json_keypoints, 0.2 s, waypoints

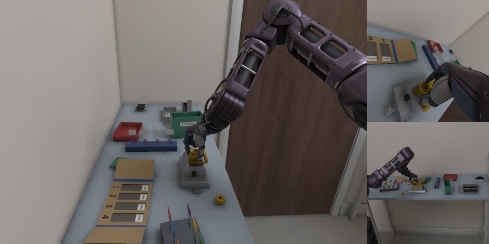R 426 -350 91, 0 1 -100, 56 -83 0, 20, tips 12 17 105, 13 62 106, 5 36 62, -8 33 55, -18 32 49. Base. Camera 509 280 476, -7 -91 -41, -100 7 3
{"arm": {"points": [426.3, -350.3, 211.1, 415.3, -333.1, 91.2, 437.6, -366.0, 91.0], "thumb": [12.4, 16.8, 104.8], "index": [13.0, 62.1, 105.9], "middle": [4.9, 36.1, 62.1], "ring": [-7.9, 33.4, 54.8], "little": [-17.6, 32.3, 48.8]}, "base": [0.0, 0.0, 0.000]}

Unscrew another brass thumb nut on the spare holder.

{"arm": {"points": [427.3, -349.2, 210.4, 426.1, -334.5, 90.4, 428.4, -364.5, 90.4], "thumb": [12.4, 22.7, 104.8], "index": [12.4, 54.9, 105.9], "middle": [4.8, 36.2, 61.8], "ring": [-8.1, 33.3, 55.8], "little": [-17.6, 32.8, 49.8]}, "base": [-0.1, -0.2, 0.000]}
